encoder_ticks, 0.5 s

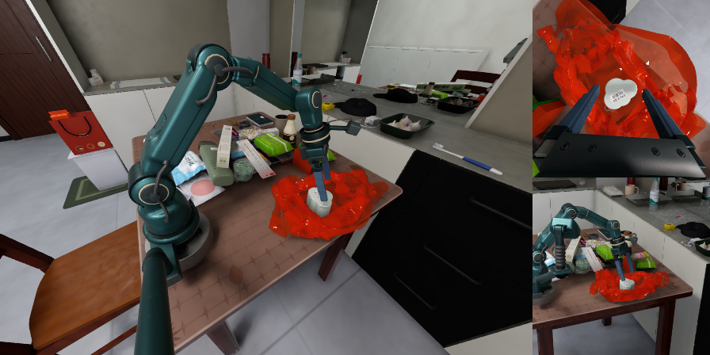R joints 0 34 88 -21 47 -114, 383 -100 94, 23 -26 -94, -80 -60 -3, 80. Camera 46 -327 419, 42 66 -62, 85 -53 0
2051,2434,3044,1813,2582,746,80

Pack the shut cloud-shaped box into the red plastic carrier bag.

2075,2309,2927,1953,2749,609,80
